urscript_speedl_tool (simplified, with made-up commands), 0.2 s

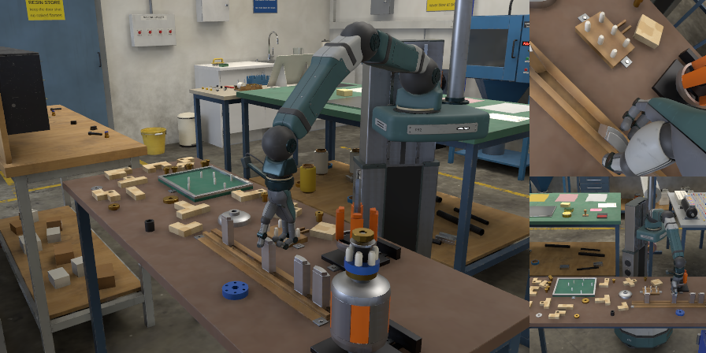R -10 483 1051, -49 80 -36, 64 60 47, 25, tips 15 39 125, 24 78 98, 4 80 104. Base. Camera 569, -1 29 96, 100 2 0

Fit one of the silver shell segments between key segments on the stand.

speedl(in_tool([0.001, 0.008, 0.026, 0.00, 0.00, 0.00]), a=5)
rq_move(188)
set_thumb([0.000, 0.000, 0.000])
set_index([0.000, 0.000, 0.000])
set_middle([0.000, 0.000, 0.000])
set_base([0.000, 0.000, 0.00])
